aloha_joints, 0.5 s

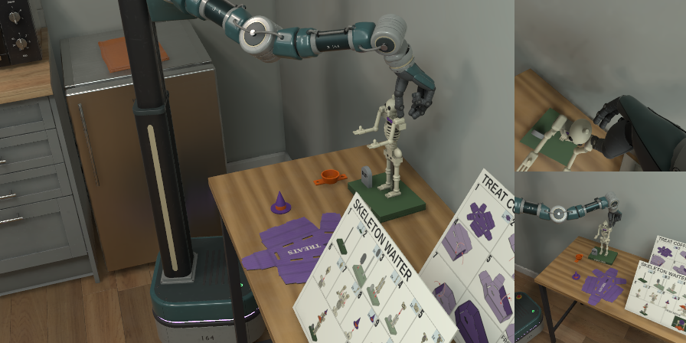R joints 64 45 -21 37 55 -83 -45, 624 -509 1079, -20 -8 -98, 91 35 -21, 20, tips 14 29 124, 24 64 126, 6 63 125, -10 40 66, -21 39 60. Torso joints 839. Base. Camera 355 -2112 1903, -6 86 -51, 100 2 -8
[1.114, 0.780, -0.362, 0.646, 0.968, -1.451, -0.791, 0.20, 0.014, 0.029, 0.124, 0.024, 0.064, 0.126, 0.006, 0.063, 0.125, -0.010, 0.040, 0.066, -0.021, 0.039, 0.060, 0.839, 0.000, 0.000, 0.000]

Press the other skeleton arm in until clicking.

[1.088, 0.816, -0.340, 0.719, 0.993, -1.499, -0.793, 0.24, 0.017, 0.026, 0.124, 0.024, 0.069, 0.126, 0.006, 0.069, 0.125, -0.010, 0.040, 0.066, -0.021, 0.039, 0.059, 0.838, 0.000, 0.000, 0.000]
